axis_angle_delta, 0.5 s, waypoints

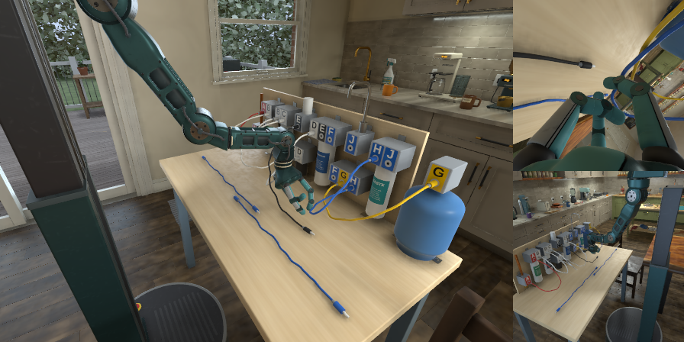R 496 -237 80, 10 -69 -72, 10 -71 70, 26, tips 0 29 107, 15 9 152, -15 9 153. Base. Camera 7 -735 579, 47 75 -46, 85 -53 0

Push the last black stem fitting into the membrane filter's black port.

position: 0.0 0.0 -1.6; rotation: 0.16 -0.80 0.57 0.1; gripper: 2.7; thumb: 0.0 0.0 0.0; index: 0.0 0.0 0.0; middle: 0.0 0.1 0.0
base: 0.0 0.0 0.0
